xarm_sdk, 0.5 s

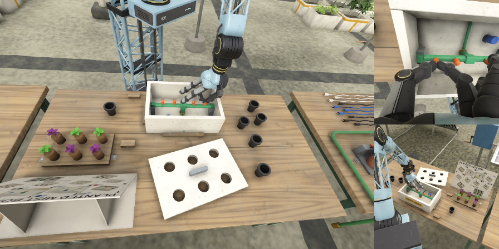R 611 -209 122, -7 -4 -100, -71 -70 7, 0, tips 0 -11 175, 30 117 163, 0 9 178, -30 118 163. Camera 859 -771 716, -30 51 -81, 77 63 12
arm.set_servo_cartesian([611.2, -208.8, 121.8, 175.7, 1.2, -45.9])
arm.set_gripper_position(0)
arm.move_thumb(0.0, -10.9, 174.6)
arm.move_index(30.3, 116.7, 163.2)
arm.move_middle(0.0, 9.0, 178.1)
arm.move_ring(-30.3, 118.1, 162.8)

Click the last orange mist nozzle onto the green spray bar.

arm.set_servo_cartesian([611.9, -208.5, 123.9, 175.8, 1.3, -45.9])
arm.move_thumb(0.0, -7.6, 173.6)
arm.move_index(30.3, 120.5, 160.5)
arm.move_middle(0.0, -0.8, 174.4)
arm.move_ring(-30.3, 120.1, 160.9)
